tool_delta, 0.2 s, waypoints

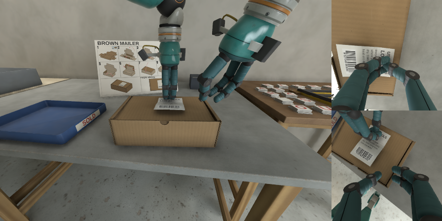R 104 92 272, -27 92 29, 85 9 52, 21, tips 0 -20 145, 12 19 147, -12 18 146. L 10 128 367, 0 100 1, 0 -1 100, 0, tips 0 0 142, 12 -1 144, -12 -2 144. Base. Head 0 26. Camera 219, 0 44 90, 100 0 0

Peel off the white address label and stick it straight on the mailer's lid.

R500521513516490532499t500500500i500500500m500500500 L503501509501500500500t500482488i500517491m500514492 B500500500 E500500
